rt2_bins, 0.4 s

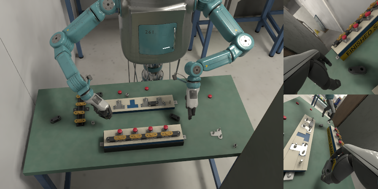R 475 -308 78, 0 0 -100, 56 83 0, 34, tips 15 14 124, 15 81 125, 7 44 63. L 502 111 74, 1 0 -100, -100 5 -1, 35, tips 15 -13 124, 15 -81 125, 7 -44 74. Base. Camera 1254 -188 1170, -63 6 -78, 10 100 -1

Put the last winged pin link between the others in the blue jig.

0 98 145 128 129 128 188 204 128 128 128 128 128 128 128 128 128 165 185 128 128 129 123 164 128 128 128 128 128 128 128 128 128 128 128 128
